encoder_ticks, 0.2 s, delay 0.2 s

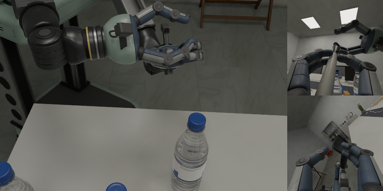R joints 36 88 76 92 -78 40, 634 -296 324, 74 67 4, 51 -53 -67, 31, tips 0 -24 146, 12 23 147, -12 24 147. L joints -35 67 167 -10 65 102, 622 -271 263, 52 -54 66, -73 -69 1, 9, tips 0 12 129, 12 -13 130, -12 -15 130. Torso joints 587. Camera 830 -766 624, -38 63 -68, 85 52 1
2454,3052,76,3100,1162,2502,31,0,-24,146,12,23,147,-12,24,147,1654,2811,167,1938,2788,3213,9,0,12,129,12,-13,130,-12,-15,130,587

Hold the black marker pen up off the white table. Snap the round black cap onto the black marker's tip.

2451,3041,69,3098,1161,2502,30,0,-25,146,12,23,147,-12,21,147,1653,2817,169,1937,2784,3213,0,0,5,125,12,-7,127,-12,-8,127,587
